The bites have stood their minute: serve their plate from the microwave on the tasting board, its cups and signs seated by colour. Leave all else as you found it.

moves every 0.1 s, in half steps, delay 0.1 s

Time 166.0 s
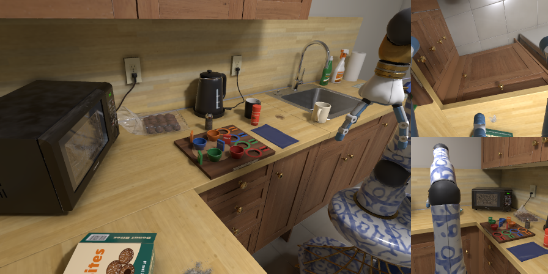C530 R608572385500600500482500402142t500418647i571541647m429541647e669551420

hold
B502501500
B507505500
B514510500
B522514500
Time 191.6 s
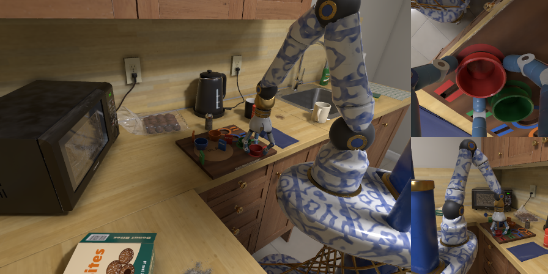C530 R558629454500600500419500559060t500462646i534520646m469518646e582500410

R472444489498486500500t500508501i493496501m507496501
R443452479498474498500t500512500i490494500m509495500
R418472473499464496500t500513500i489494500m510494500
R404490468499456496500t500506500i491494500m504498500
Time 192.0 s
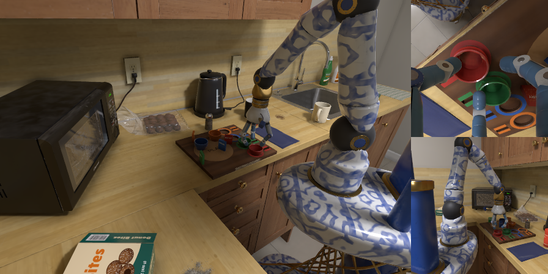C530 R550618451501600500412501547043t500471647i527516647m475514646e586499406

R401500465499456496500t500504500i496497500m504498500
R401500465498456498500t500502499i498499499
R403500466498456498500t500507497i494497497m507496497
R403500466500454498500t500502499i498499499m501499499e444526486
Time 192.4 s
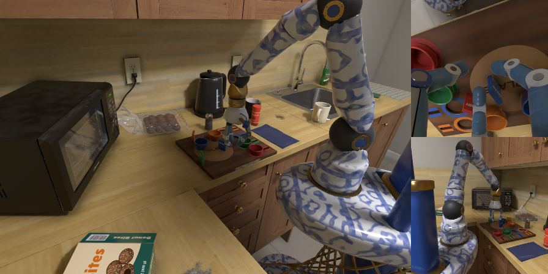C530 R528617443505600500401505515031t500478646i521512646m480512646e573503404

R401500465500454500500t500505499i493496498m506497498e444530486
R407500466498458500500t500508497i489493495m510494495
R425500474498466500500t500510496i487492494m513493494
R448500482500476500500t500494502i506503503m495503503
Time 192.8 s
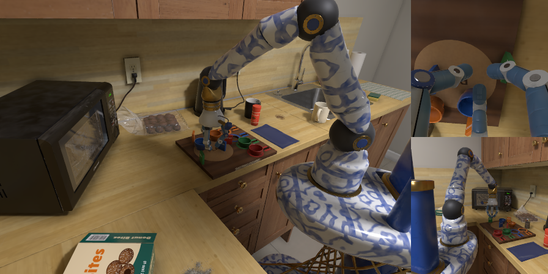C530 R508617435507600501402507482011t500486643i511507642m488507642e562510401

R473500491500488500500t500490504
R492500497
R500500500
hold
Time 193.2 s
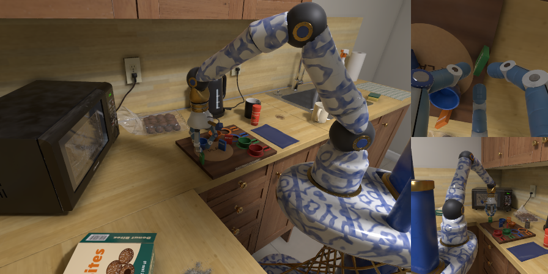C530 R502617433507600502404507474027t500478646i519511646m482511646e560511401

R500502500500498500500
R500514498500492500500
R501530496500486500500t500503500i498499500m502499500
R501536496500490500500t500509500i493496500m507496500
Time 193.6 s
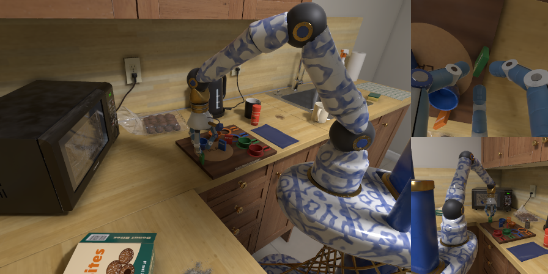C530 R502620433507600502405507470028t500478647i519511647m481511646e558512401

R500532500t500506500i496498500m504498500
R502518500t500505498i492496497m507496497
R502506500t500502500i498499500m502499500
Rt500499500i497498500m503498500
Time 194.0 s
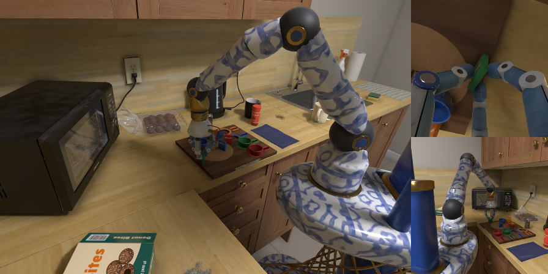C530 R502625433507600502406507467014t500485646i513508646m487508645e556514402

Ri498498501m502498501
R500496500i497497500m503497500
R500474500t500507497i494496496m506496496
R504450503t500514494i487492491m513492491
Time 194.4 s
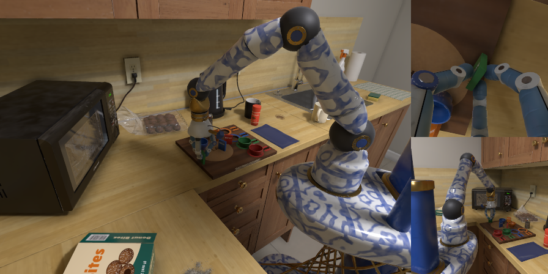C530 R503624433507600502406507468012t500483647i511506647m490506647e558513402

R518438513498510502500t500519491i482489487m518489487
R537440529496524501500t500517491i485490489
R561462546496538501500
R575486557494548501500
